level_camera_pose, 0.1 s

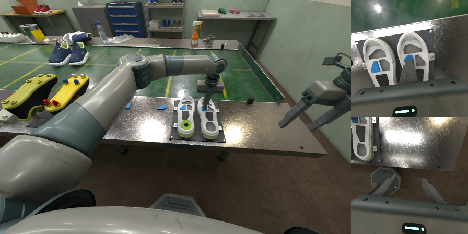R 442 342 253, 0 100 0, 99 0 -14, 88. L 176 497 508, 0 100 0, 100 0 -8, 0. Base. Head 8 49. Camera 549, 0 76 65, 100 0 0
R610585313500600500599500486088 L544624377500600500600500492000 B500500500 E500500

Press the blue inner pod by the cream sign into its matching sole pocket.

R611586314500600500599500486088 L544627377500600500600500492000
